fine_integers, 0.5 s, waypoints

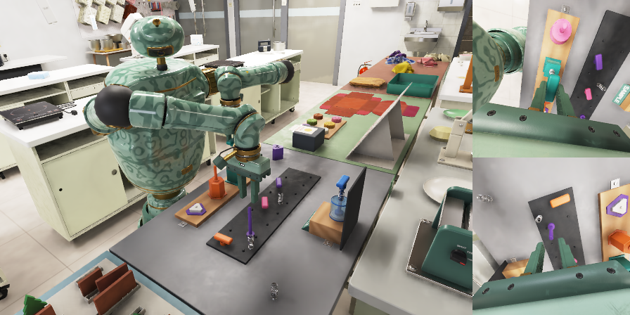R 555 -152 149, 0 0 -100, -100 6 0, 28. L 342 65 183, 0 0 -100, 100 1 0, 20. Base. Camera 943 -707 616, -54 71 -46, 81 59 -5
55528,-15221,14928,-21490,22909,-59,2831,34193,6463,18273,22155,22272,-45,1970,0,0,0

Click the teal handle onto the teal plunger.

55597,-15201,14871,-21495,22913,-54,2831,34460,6619,17059,22115,22316,-64,39,8,3,1
